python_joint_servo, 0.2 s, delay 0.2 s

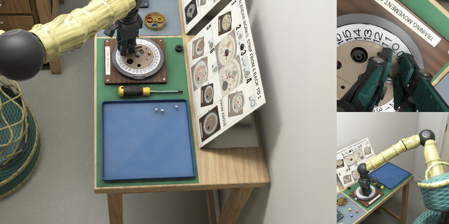R joints 137 41 39 113 -62 -65 -141, 675 -232 56, -2 0 -100, -18 98 0, 14. Torso joints 557. Camera 476 -1299 1396, 18 50 -85, 97 -23 7
arm.servo_j([2.385, 0.719, 0.676, 1.968, -1.077, -1.141, -2.465])
arm.gripper.move(0.014)
torso.move(0.557)

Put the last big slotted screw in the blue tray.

arm.servo_j([2.439, 0.642, 0.589, 1.961, -0.988, -1.064, -1.894])
arm.gripper.move(0.016)
